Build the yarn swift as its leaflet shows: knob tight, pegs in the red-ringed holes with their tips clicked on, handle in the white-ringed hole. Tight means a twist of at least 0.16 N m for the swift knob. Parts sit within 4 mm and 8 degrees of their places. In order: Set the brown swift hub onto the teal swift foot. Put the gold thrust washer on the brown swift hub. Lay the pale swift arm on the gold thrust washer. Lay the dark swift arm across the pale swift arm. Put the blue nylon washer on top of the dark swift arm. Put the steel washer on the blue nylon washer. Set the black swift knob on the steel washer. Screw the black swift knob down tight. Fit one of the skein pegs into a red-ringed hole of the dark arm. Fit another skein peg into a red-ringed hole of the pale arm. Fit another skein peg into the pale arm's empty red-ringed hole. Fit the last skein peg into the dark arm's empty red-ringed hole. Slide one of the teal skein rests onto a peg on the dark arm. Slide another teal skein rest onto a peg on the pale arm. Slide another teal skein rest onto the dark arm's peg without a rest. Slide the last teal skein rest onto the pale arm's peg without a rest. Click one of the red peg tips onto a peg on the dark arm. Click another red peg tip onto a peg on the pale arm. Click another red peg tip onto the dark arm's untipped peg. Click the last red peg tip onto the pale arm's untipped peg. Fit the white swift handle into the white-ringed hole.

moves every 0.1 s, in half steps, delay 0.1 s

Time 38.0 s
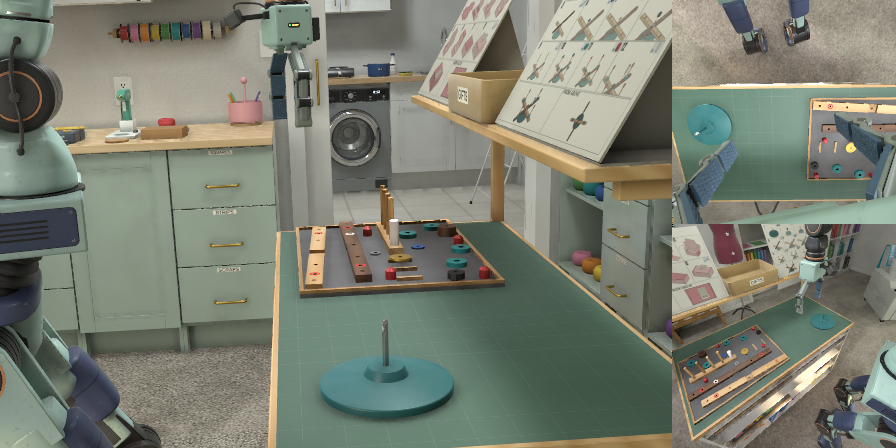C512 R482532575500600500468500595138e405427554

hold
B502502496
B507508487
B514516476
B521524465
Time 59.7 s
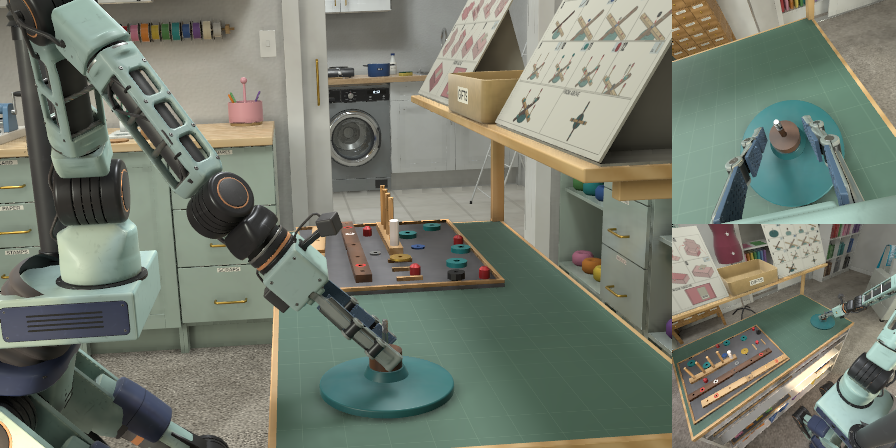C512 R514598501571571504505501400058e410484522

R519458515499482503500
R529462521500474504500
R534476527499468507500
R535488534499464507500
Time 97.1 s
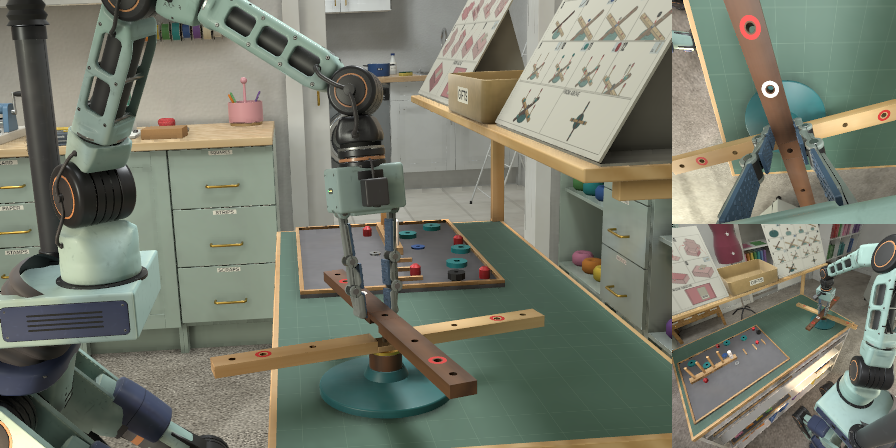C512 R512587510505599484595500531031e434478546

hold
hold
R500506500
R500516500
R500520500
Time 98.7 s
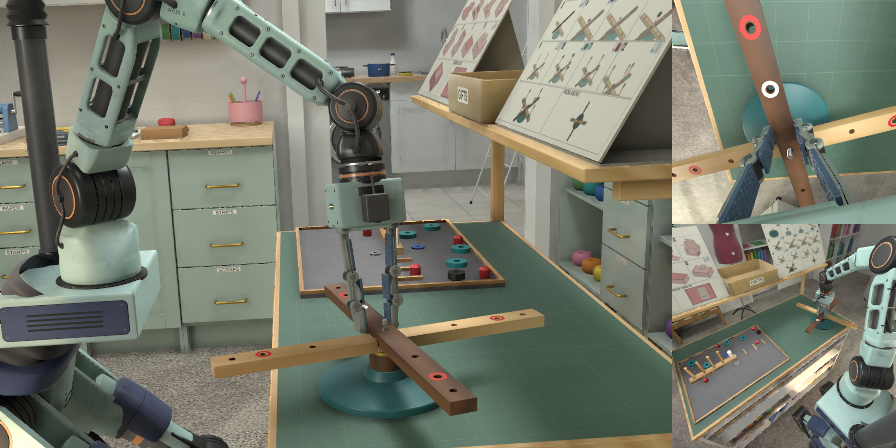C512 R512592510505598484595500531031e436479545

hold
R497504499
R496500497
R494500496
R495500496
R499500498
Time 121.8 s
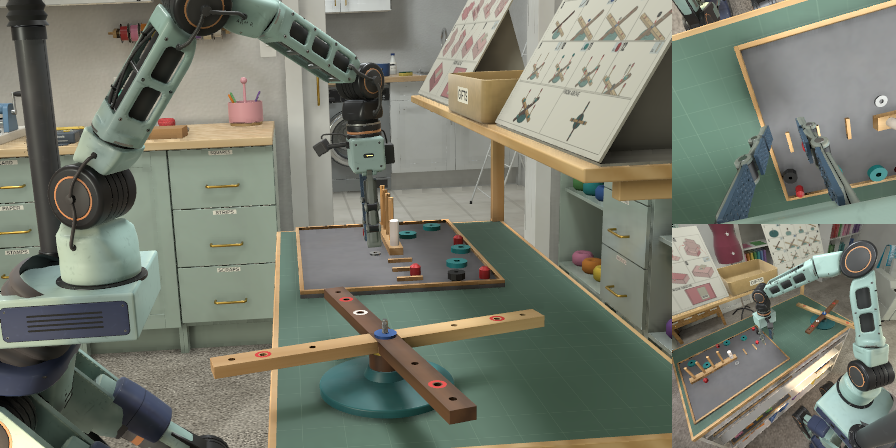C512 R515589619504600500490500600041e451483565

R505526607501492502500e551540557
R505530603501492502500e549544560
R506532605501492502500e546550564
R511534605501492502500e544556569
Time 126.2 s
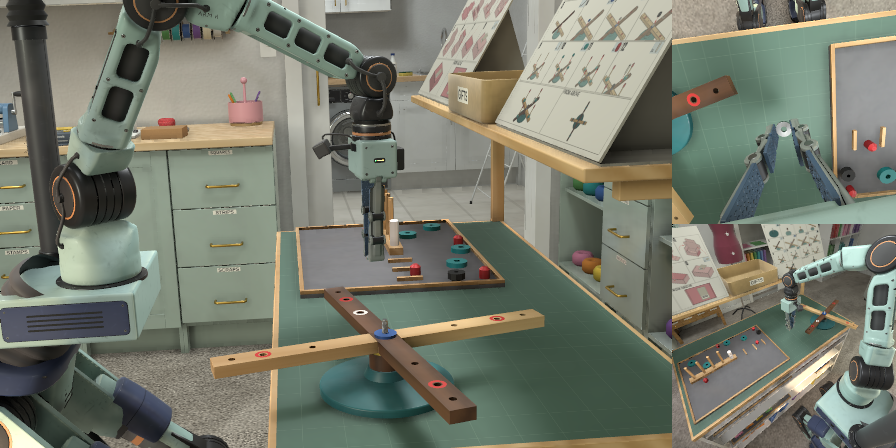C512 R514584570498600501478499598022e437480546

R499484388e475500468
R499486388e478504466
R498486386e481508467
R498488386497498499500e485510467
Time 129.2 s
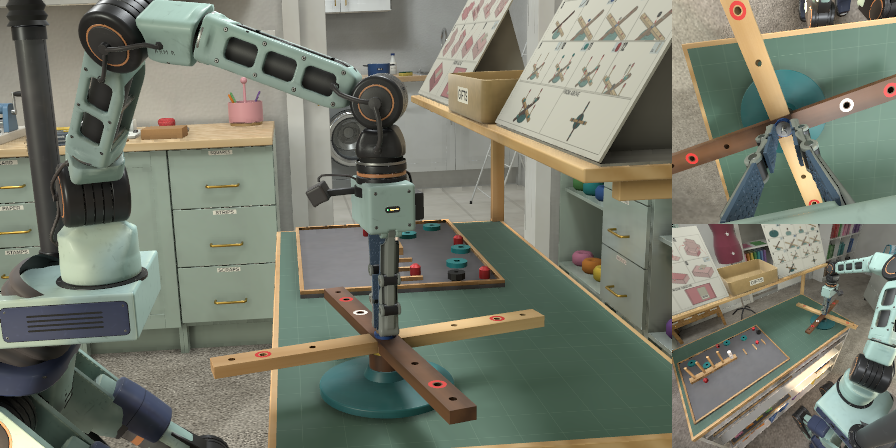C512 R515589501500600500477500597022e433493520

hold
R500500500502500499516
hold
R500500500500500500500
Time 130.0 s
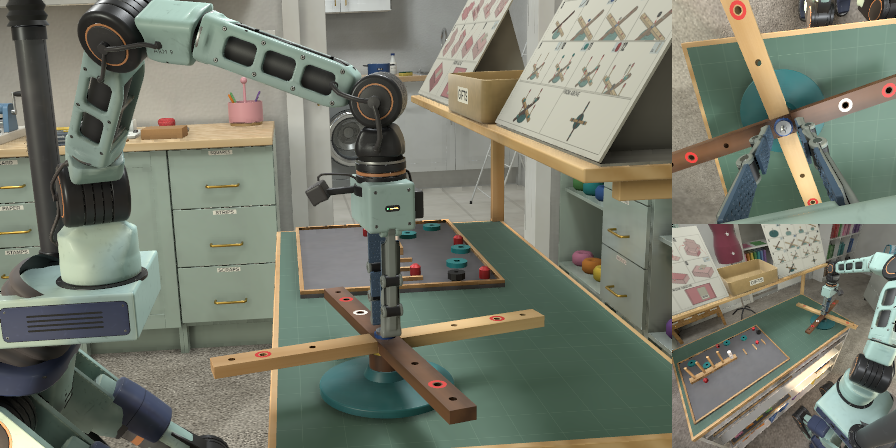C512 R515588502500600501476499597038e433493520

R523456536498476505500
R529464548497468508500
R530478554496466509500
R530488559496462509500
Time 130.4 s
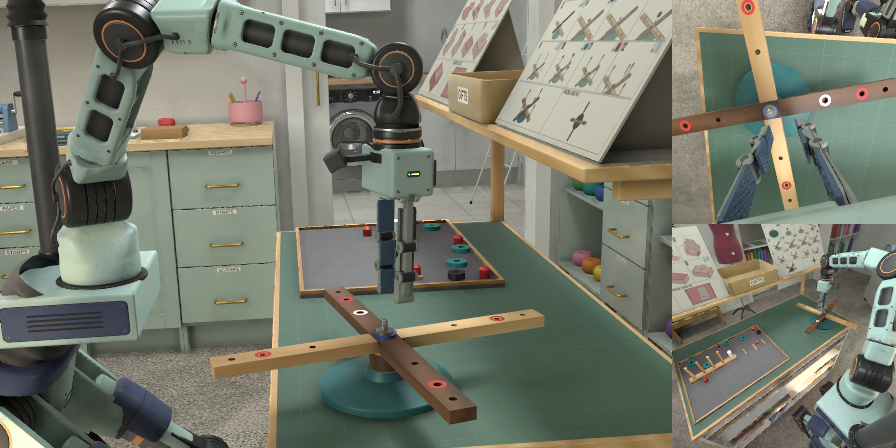C512 R521579511495600498455500589038e439492525

R530494559496462509500
R530498563496462509503
R529502566493464508500e538512521
R527506570492464506503
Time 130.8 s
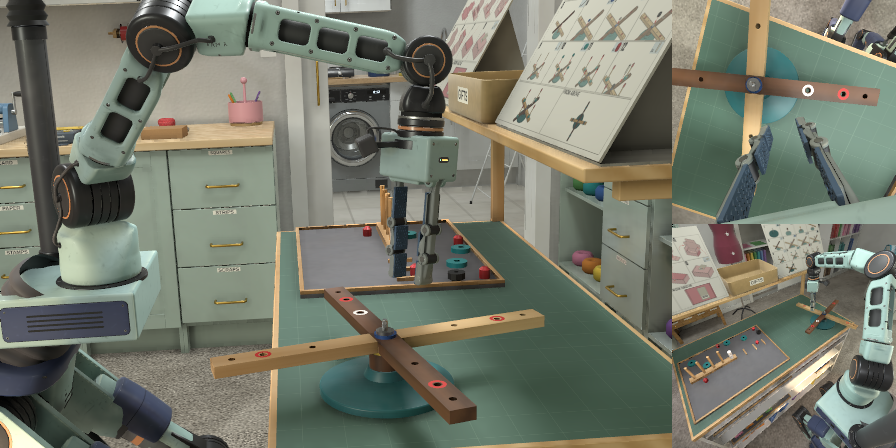C512 R527578525490599491432499573041e447495530

R525508570492464506500
R526510577492462506500
R524514578492464506500
R523518580492462506503
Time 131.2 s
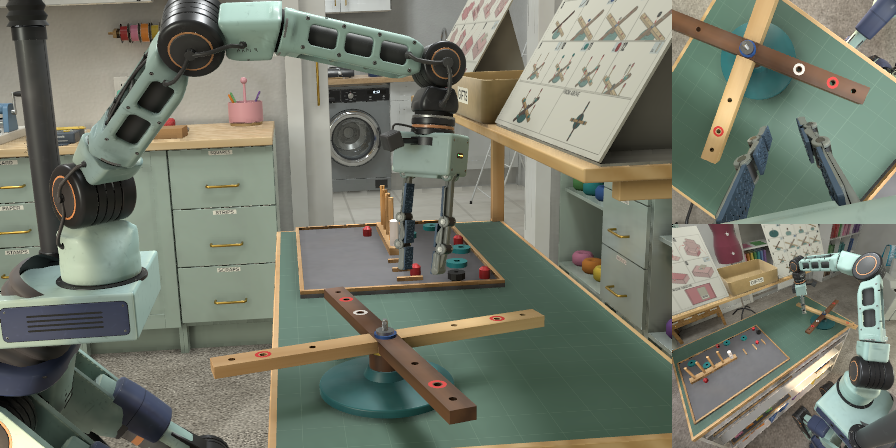C512 R532580539489598483416500554043e453496535

R522520583491462505500e534512532
R522520583490464503500
R521522586490464503500
R523522585492464502503
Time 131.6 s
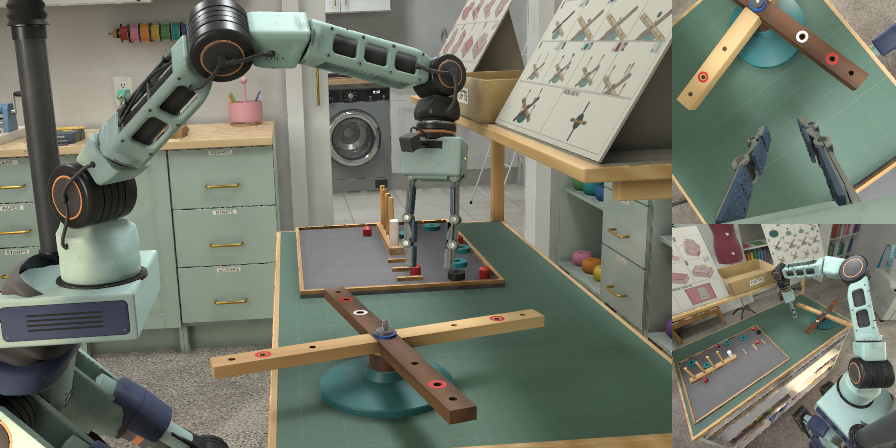C512 R536584557491596473404500529046e461498543

R524522582492464502500
R525520584491462500500
R525520584491462500500e530520545
R526520586490462498500e529524548
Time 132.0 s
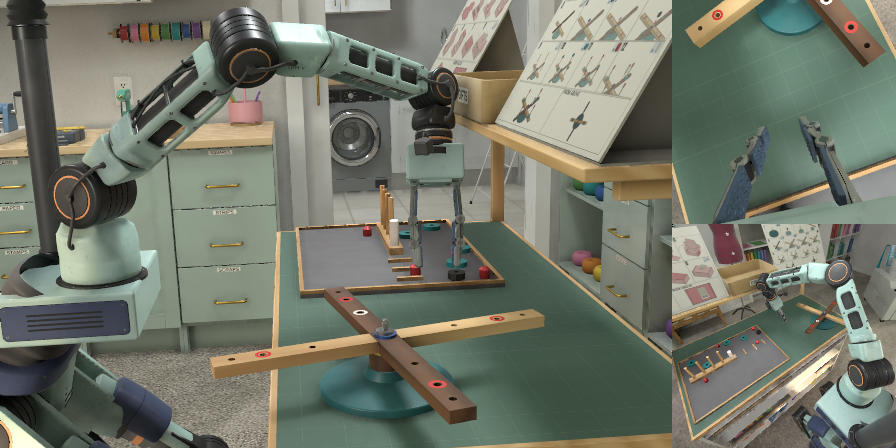C512 R541589575499594465400499501049e468501554

R528522582490464498500e528524551
R528522582490464498500e525522553
R528522582491462496500e522520552
R528524585491462496500
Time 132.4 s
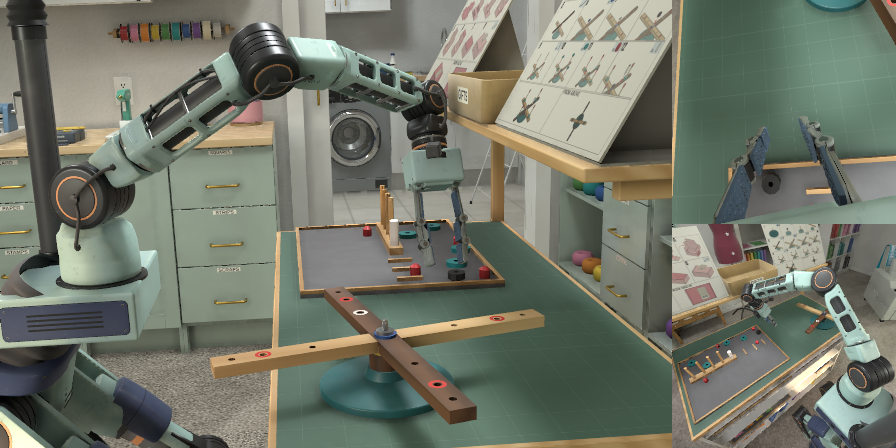C512 R547593594510591459404499473049e474507565

R527524583491464496500
R527524576493466495500
R521520559495474496500
R512512537496484497500
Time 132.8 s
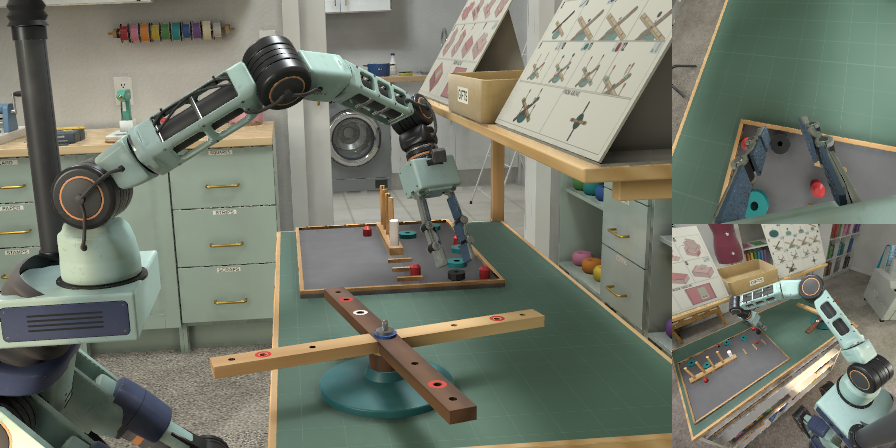C512 R552599612525587458414499448049e478512579

R505506515499492498500
hold
hold
hold
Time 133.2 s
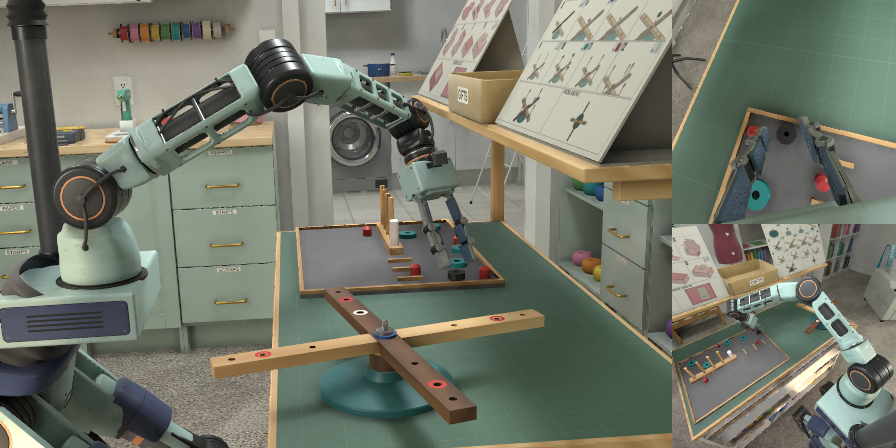C512 R553600614527587458416500445049e478513580

R498510501
R497520499
R497524499
R500518500e506512495
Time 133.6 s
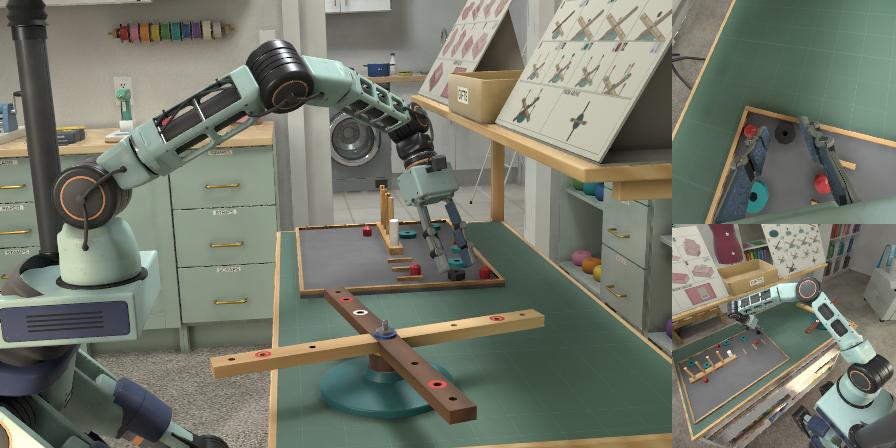C512 R553603613527587458416500445049e479514580

hold
hold
R500500500
R500500500500500500472
hold
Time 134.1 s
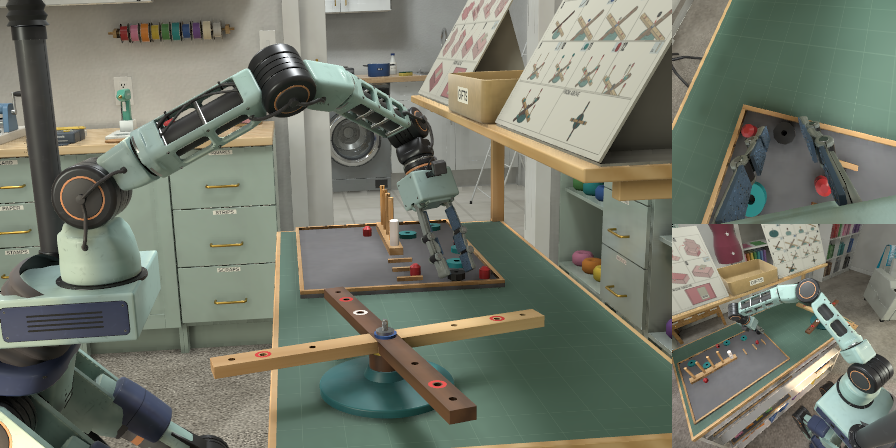C512 R553604614527587458416500445049e480515579

hold
hold
hold
hold
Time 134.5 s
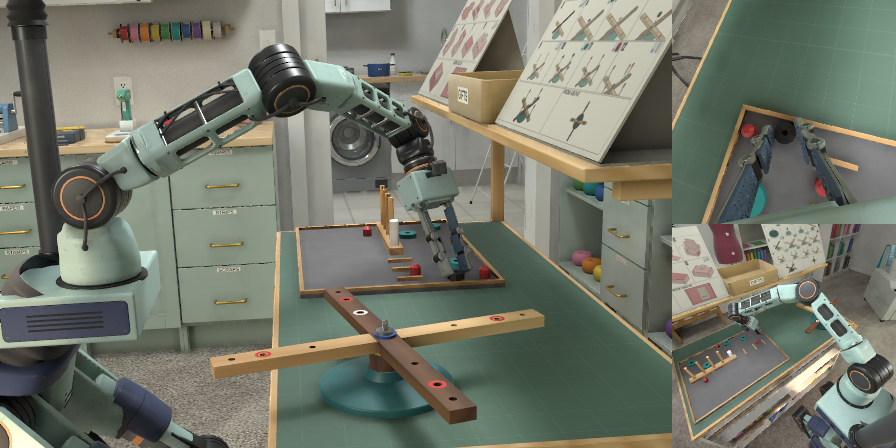C512 R553604614527587458416500445033e480515579

hold
hold
R498482492
R492464479
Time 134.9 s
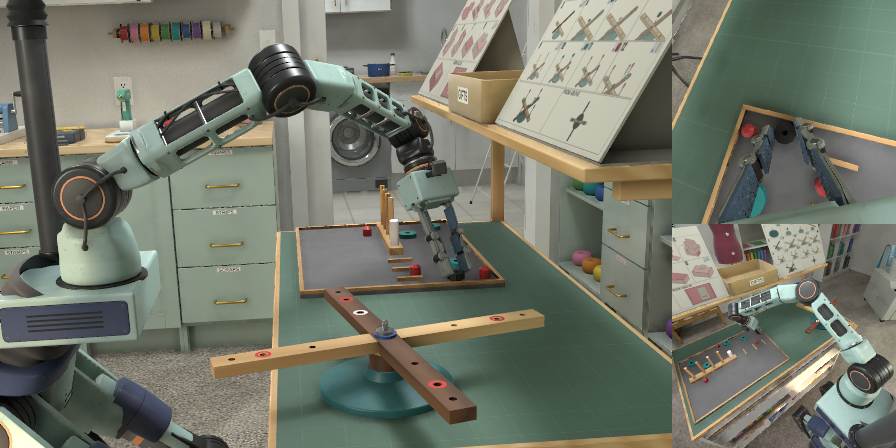C512 R553603613527587458416500445033e479514579

R484452455
R475448430
R471452412e458444431
R466460407e453448430
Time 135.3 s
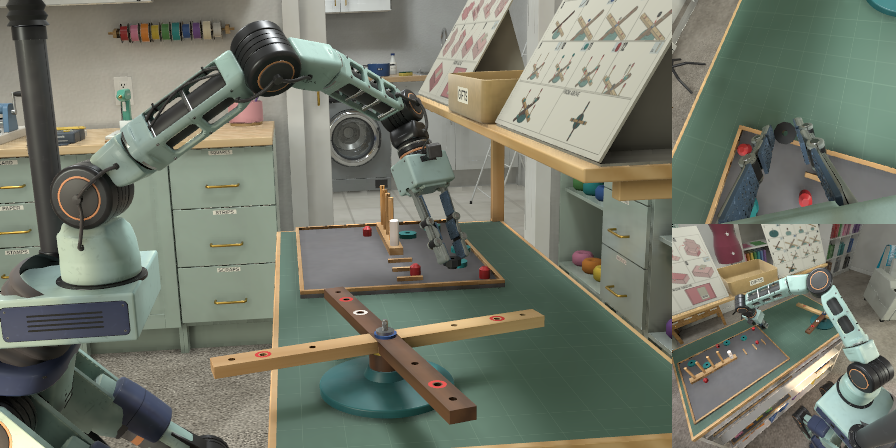C512 R549594602528587458417500445033e474506572

R466468403e448452434
R467472405e444456443
R467474405e442458449
R464476404e439458450
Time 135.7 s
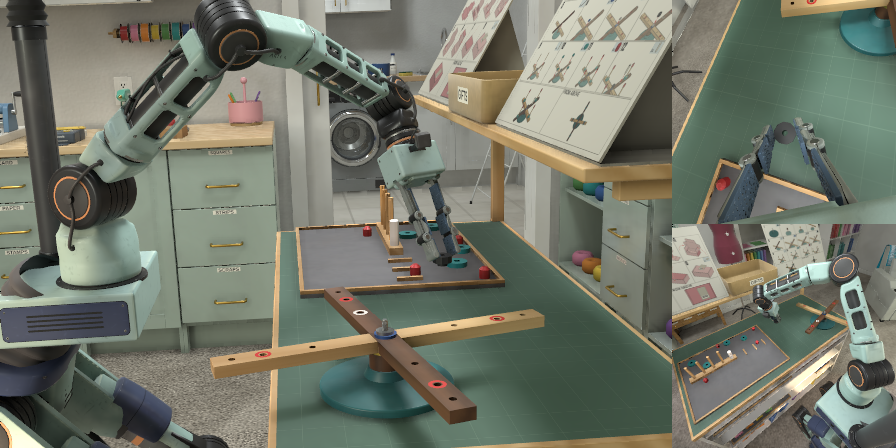C512 R542587581527587459416500445033e463495557

R465478401e437462456
R466482403e435466461
R464482404e435470466
R466482403e435472470
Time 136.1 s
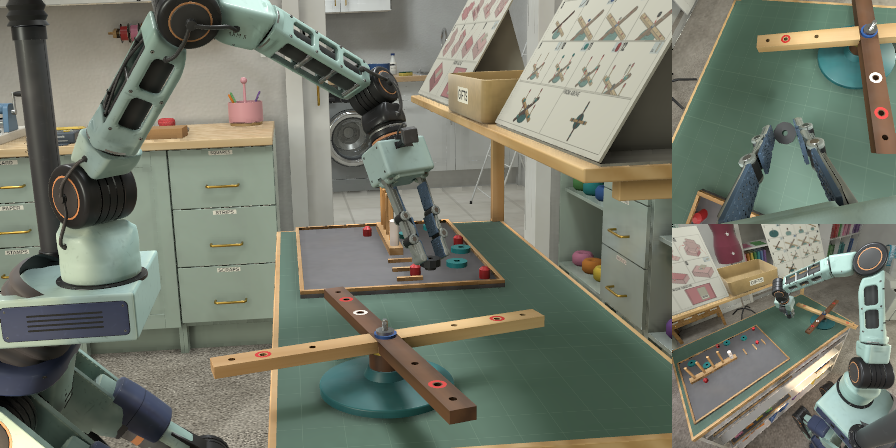C512 R534582557527587459416500445033e445485545

R466484403498500501500e436474476
R464486404e438478480
R464486404e439480482
R464488399e443482484
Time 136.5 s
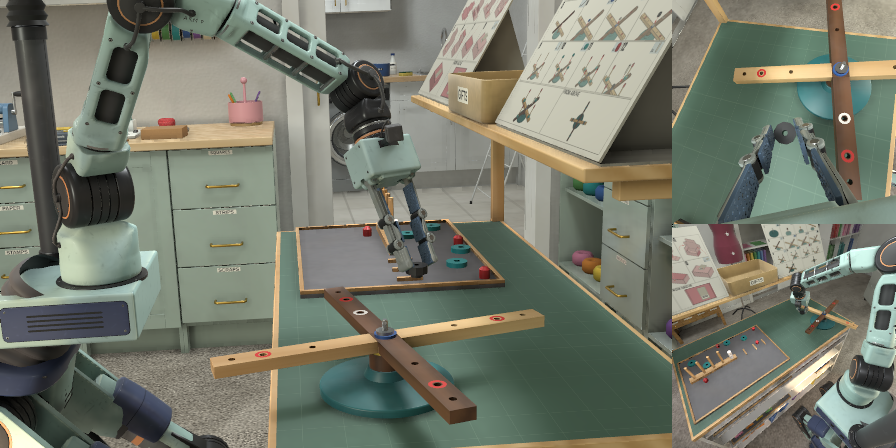C512 R526579536527587458416500445033e432480540

R465492401e447486484
R465496401e451492483
R462502400e457498482
R464508404e462500479
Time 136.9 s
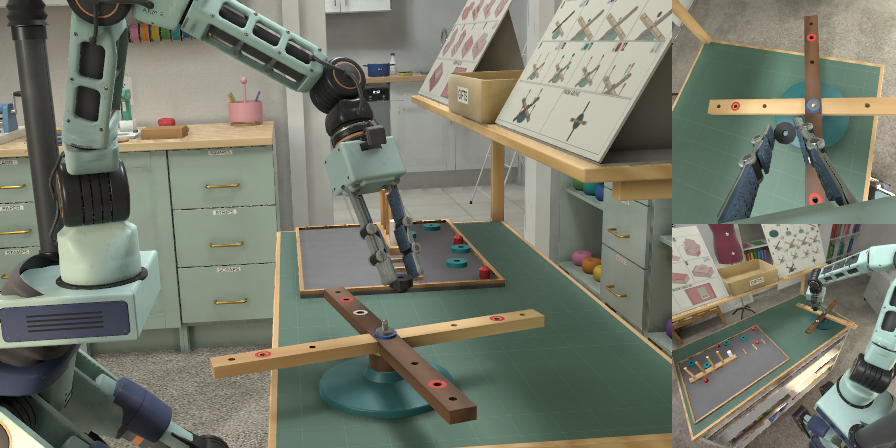C512 R520578517527587458416500445033e424478538

R472510427
R481510449
R489506474
hold
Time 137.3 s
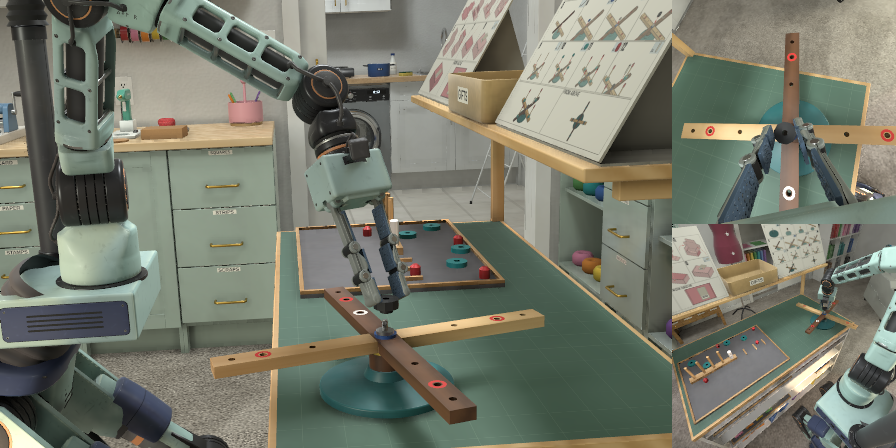C512 R515580502527587458416500445033e418478534

hold
hold
R500504500
R498508501502500499500
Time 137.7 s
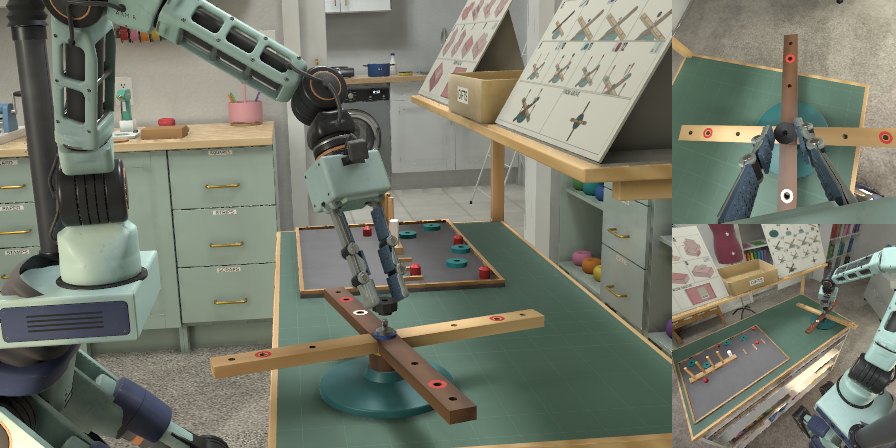C512 R514580502527587458416499445033e417478533

R498514501
R498518501
R501514502
hold
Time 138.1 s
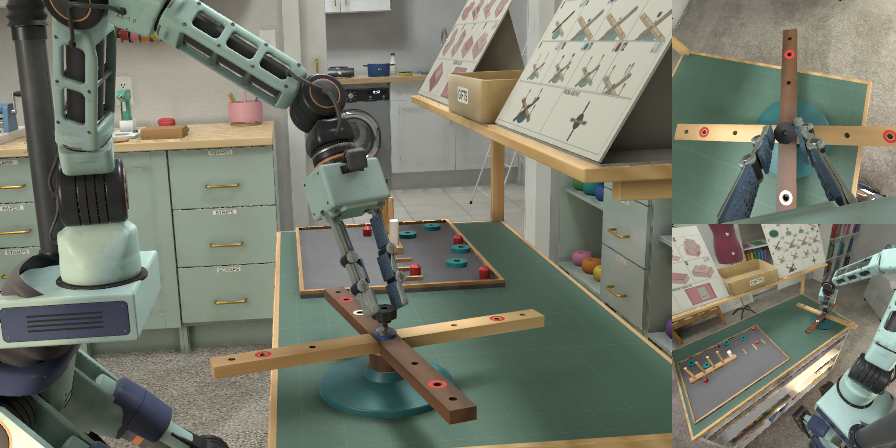C512 R514583502527587459416500445033e418479533

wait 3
R500504500
R500508500
R500508500
hold
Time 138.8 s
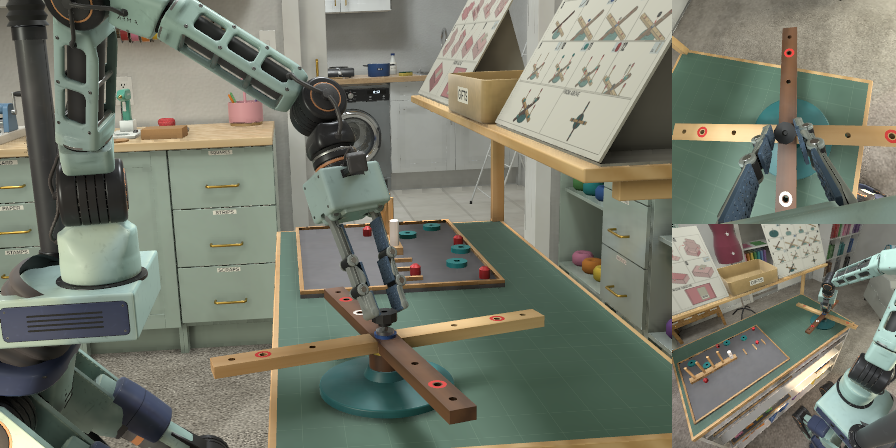C512 R514584502527587459416500445033e419479532

hold
R500504500500500500512
hold
R500502500
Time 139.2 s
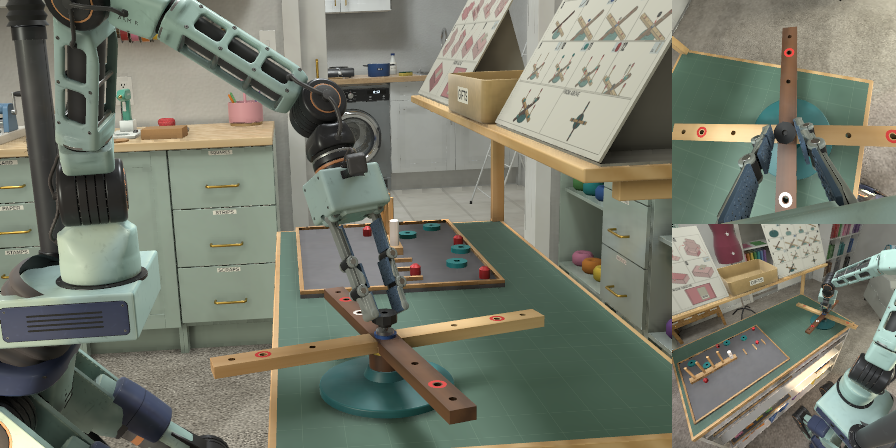C512 R514585502527587459416500445043e419480532

hold
R499498498506500504500
R501500497517500511500
R503500496527500518500
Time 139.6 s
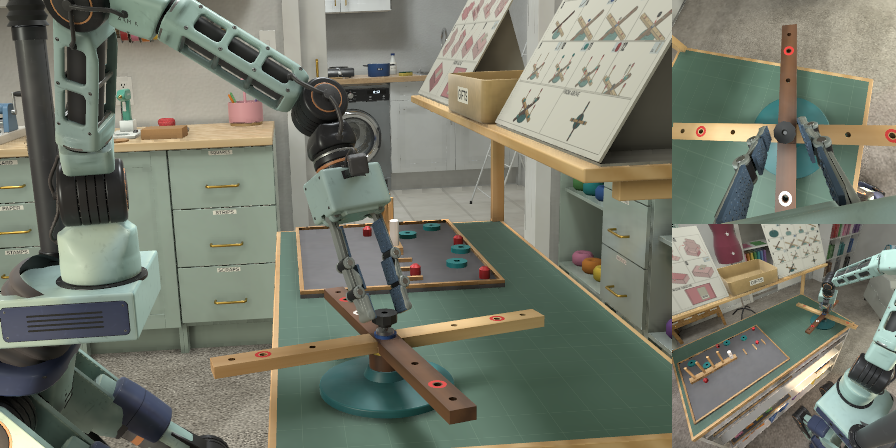C512 R514584502525589462416500445045e419480531

R501502497530500519500
R501504497530500519500
R502508499530500519500
R502510499530500519500
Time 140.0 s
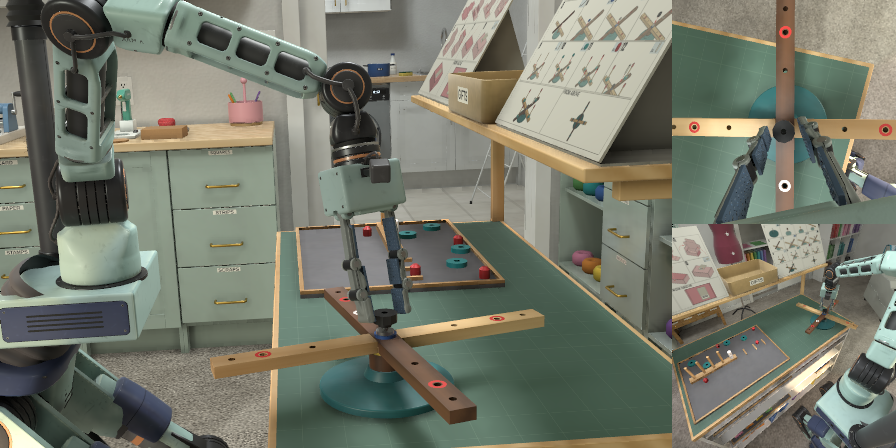C512 R515584502512598482416500445045e422488520

R501510497530500519500e534560453
R501510497523500515500
hold
hold
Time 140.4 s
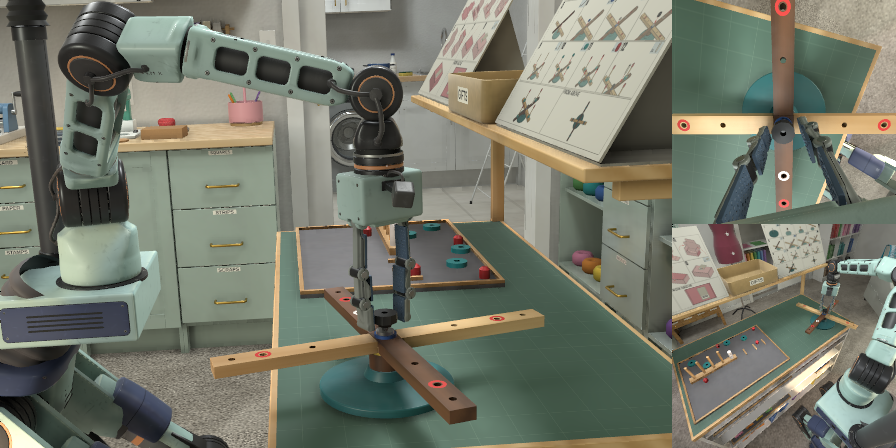C512 R515587501500600501416500445045e429500510

R498498501
R500500500500500500477
hold
hold
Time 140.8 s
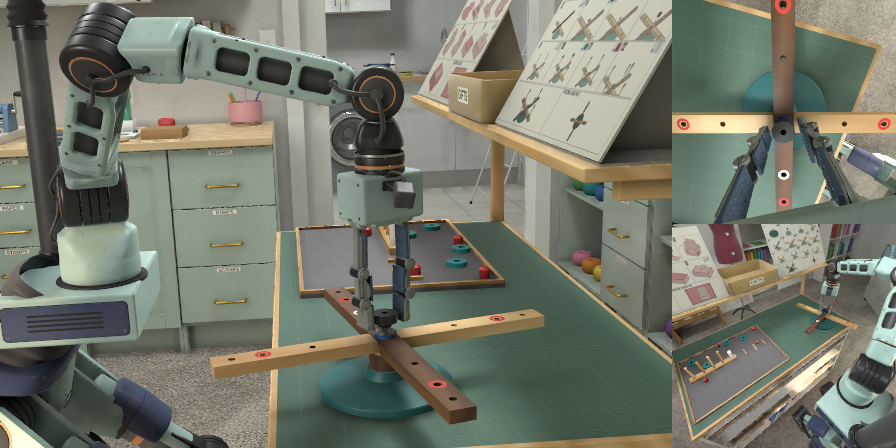C512 R515586501500600501416500445036e429500510

hold
hold
hold
hold
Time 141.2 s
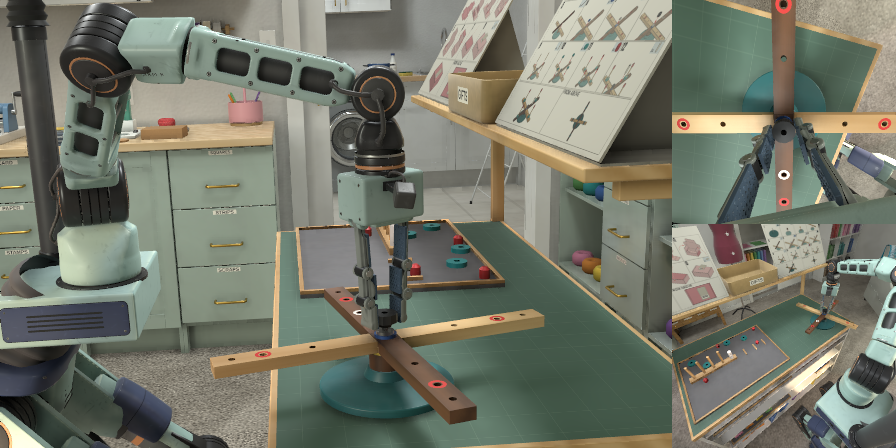C512 R515586502500600501416500445032e429500511

hold
R499500498500544500500
R499500498500588500500
R500500500500604500500
R499500498500606500500e508478525
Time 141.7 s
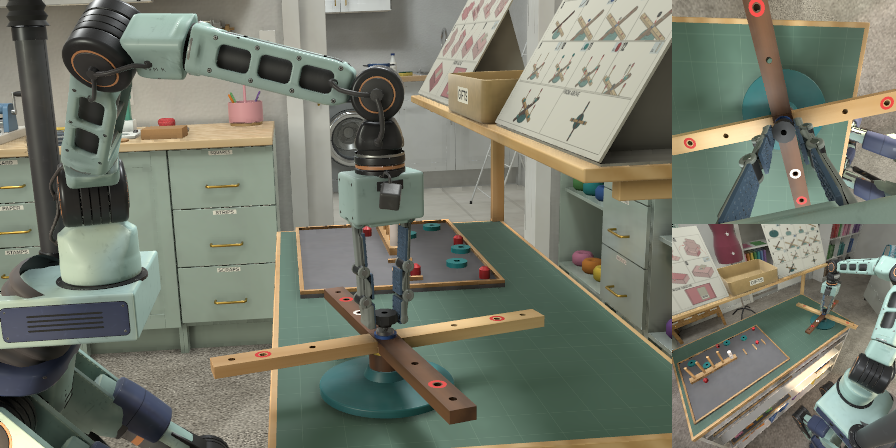C512 R515586502500600501402500483032e430497515

R499500498500606500500
R497500499500606500500
R497500499501604502500
R497500499501606502500e512486523
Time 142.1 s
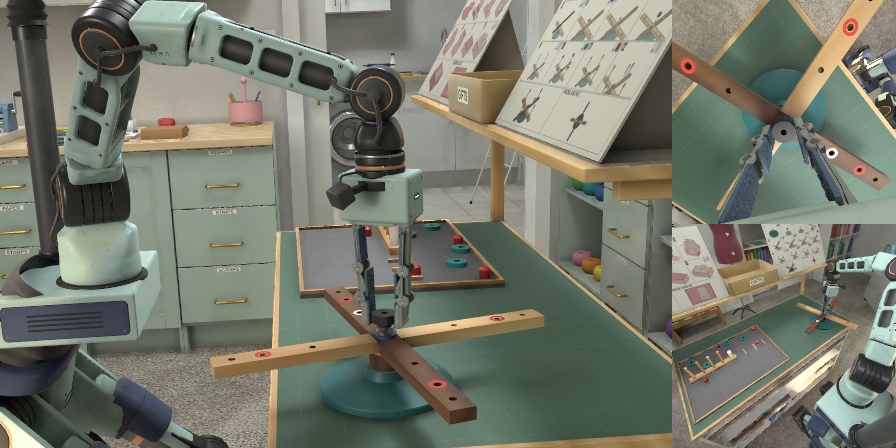C512 R515586501500600501418500558032e433493520

R497500499501606502500
R497500499501604502500
R496500502501604502500
R496500502501606502500e511490521
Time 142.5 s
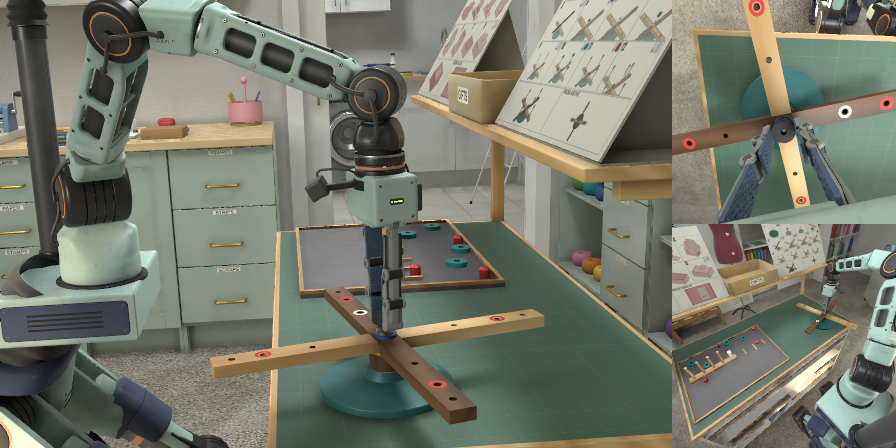C512 R515587501501600501473500596032e434490524

R496498502501606502500
R496498502501604502500
R496498502501604502500
R497498504503604501500
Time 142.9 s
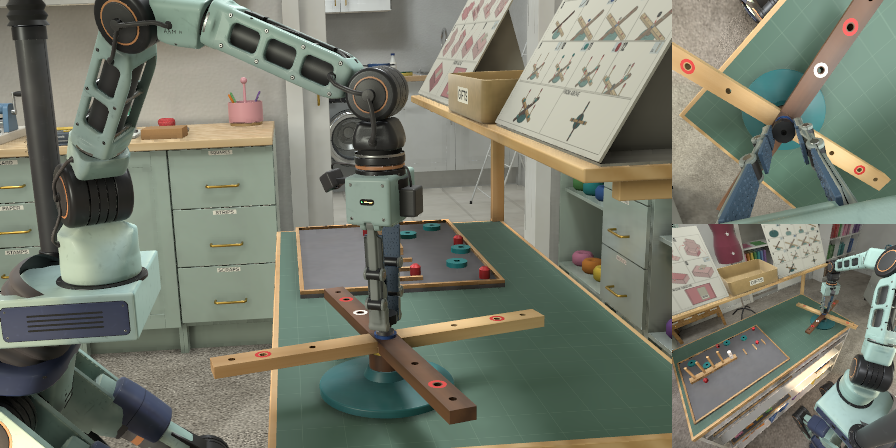C512 R515587501500600500558500582032e438487531

R497498504503602501500e511496517
R497498504503604501500
R497498504503604501500
R497498504502606499500
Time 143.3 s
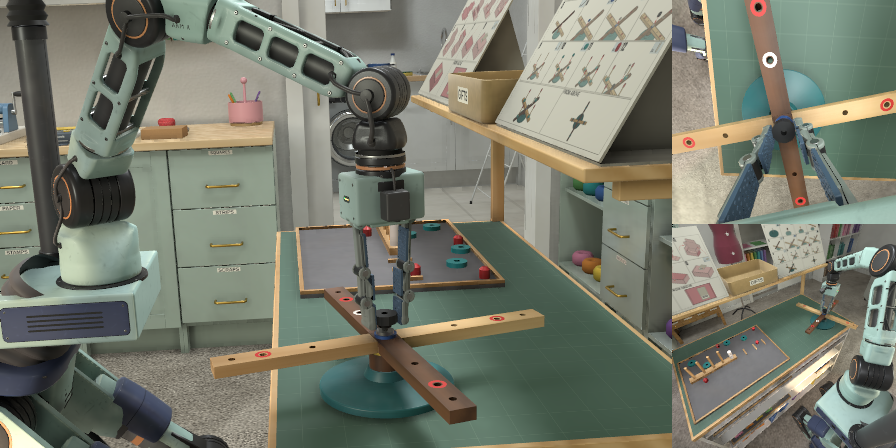C512 R515587501500600500596500528032e440487534

R498498505500604500500
R498498505500604500500e508496516
R500498504502604499500
R500498504502604499500
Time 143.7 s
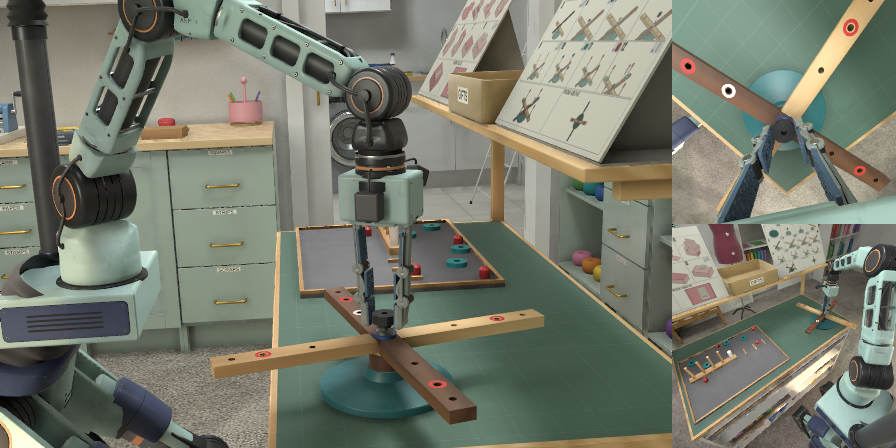C512 R515587501500600500587500451032e442486539

R500498504500604500500
R500498504500604500500
R500498504500604500500
R502498504500598500500
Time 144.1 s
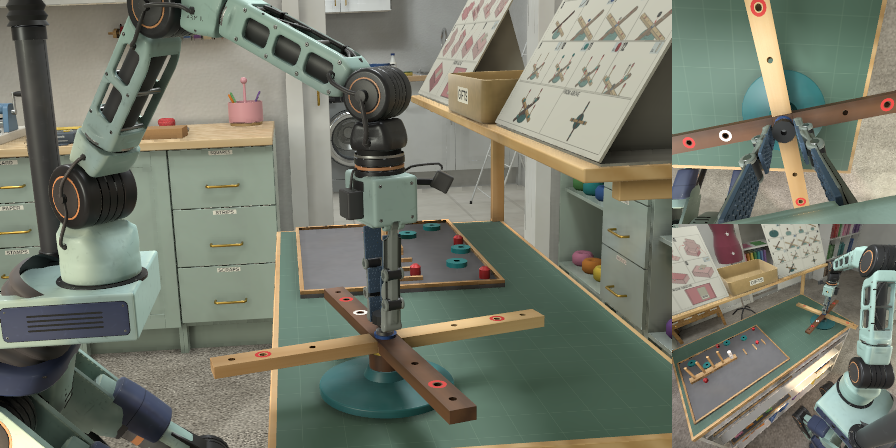C512 R515587501500600501519501402032e445485544

R501498502500562500500
hold
R501498502
R501498502500500500500
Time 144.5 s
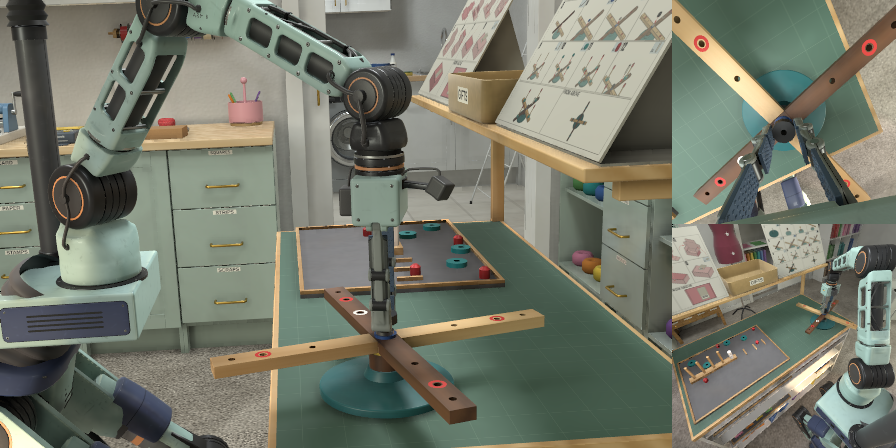C512 R515587501500600500481500402032e446485546

Re496500493
hold
hold
R501498502500500500513
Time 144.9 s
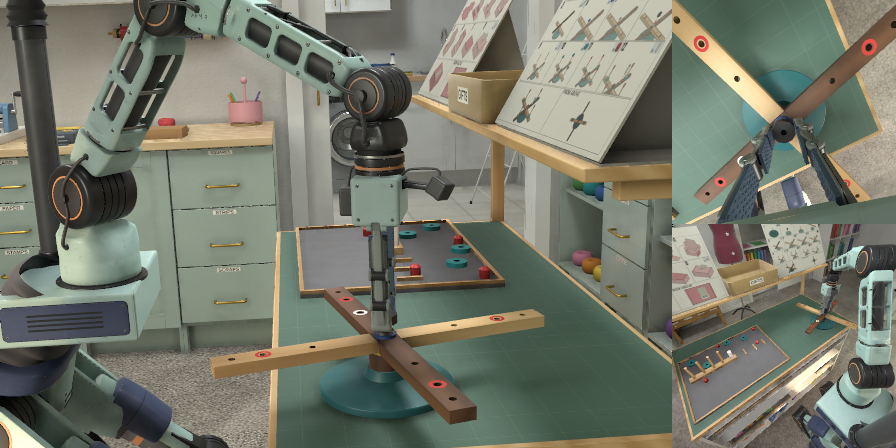C512 R515587501500600500481500402032e446485545

hold
hold
hold
R499500498500492500500
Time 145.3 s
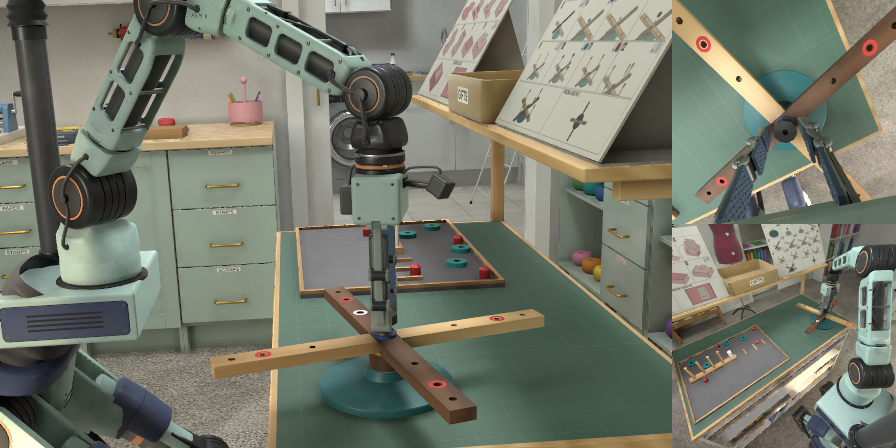C512 R515586501500600500481500402046e446485545

R500500500500456500500
R500500500500418500500
R500500500500400500500
R499500498500396500500
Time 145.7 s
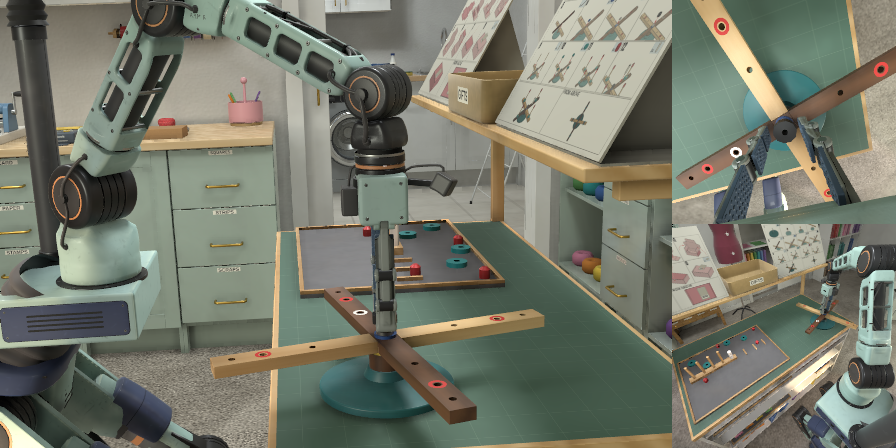C512 R515586501500600500522500403046e444485543

R500500500500396500500
R500500500500394500500e485502476
R498500501500394500500
R499500498500394500500
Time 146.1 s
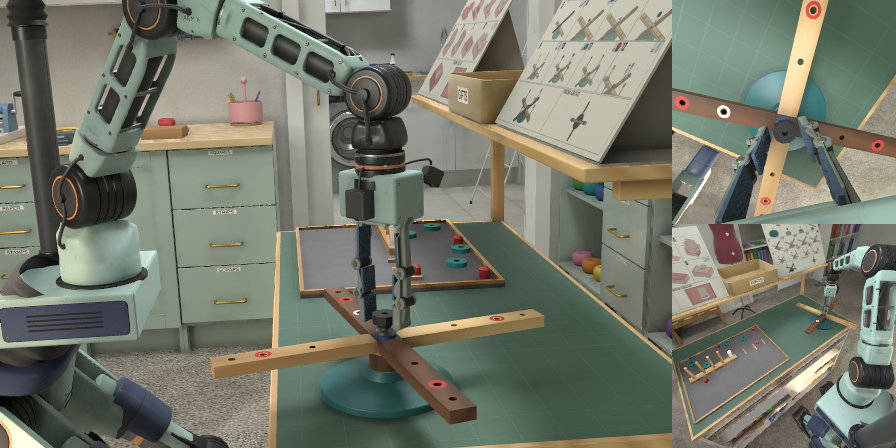C512 R515586502500600500579500439046e443485540

R500500500500396500500
R500500500500396500500
R500500500500396500500e486508473
R500502500500394500500
